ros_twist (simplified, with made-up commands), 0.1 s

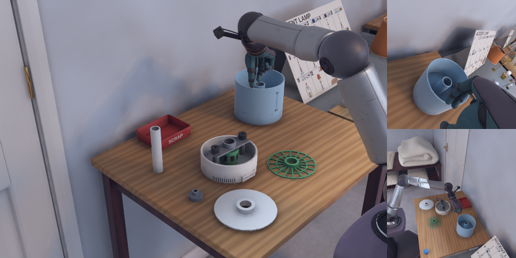R 631 -133 183, 0 1 -100, 43 -90 -1, 30, tips 15 24 124, 23 69 125, 6 69 125, -10 40 66, -22 39 60. Base. Camera -273 967 867, 63 -59 -52, -69 -72 -2

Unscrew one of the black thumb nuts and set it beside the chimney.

twist: {linear: {x: -0.097, y: 0.158, z: -0.057}, angular: {x: -0.01, y: -0.02, z: -1.55}}
gripper: {position: 0.030}
thumb: {thumb_x: 0.000, thumb_y: 0.000, thumb_z: 0.000}
index: {index_x: 0.000, index_y: 0.000, index_z: 0.000}
middle: {middle_x: 0.000, middle_y: 0.000, middle_z: 0.000}
ring: {ring_x: 0.000, ring_y: 0.000, ring_z: 0.000}
little: {little_x: 0.000, little_y: 0.000, little_z: 0.000}
cmd_vel: {linear: {x: 0.000, y: 0.000}, angular: {z: 0.00}}
